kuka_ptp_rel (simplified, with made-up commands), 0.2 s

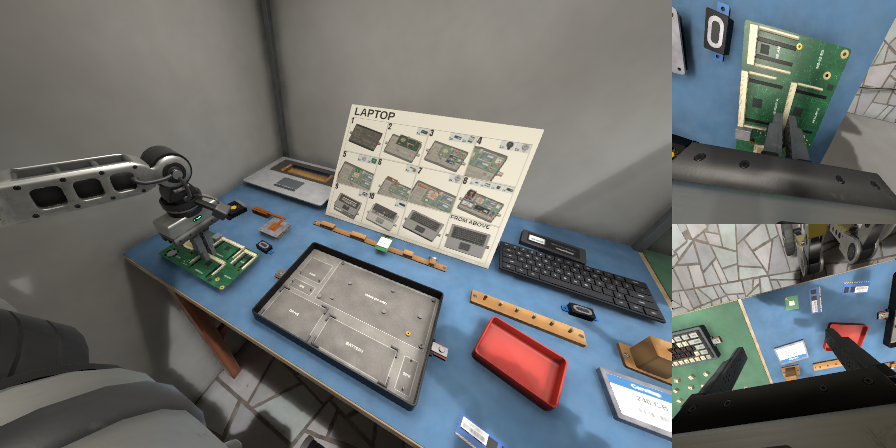R joints 100 78 -74 132 -70 107 -123, 290 -291 195, 0 0 -100, 0 100 0, 110. L joints 107 98 -116 108 -95 82 -79, 314 483 27, 1 0 -100, -100 0 -1, 6. Torso joints 301. Base. Head 29 39. Camera 115 42 423, 68 38 -63, 48 -87 0

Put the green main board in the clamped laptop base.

R: PTP_REL {A1 0.00, A2 0.09, A3 0.01, A4 0.03, A5 0.00, A6 -0.02, A7 -0.06}
L: PTP_REL {A1 0.31, A2 0.16, A3 0.95, A4 0.66, A5 0.23, A6 1.25, A7 0.43}
L: GRIP(0.1)
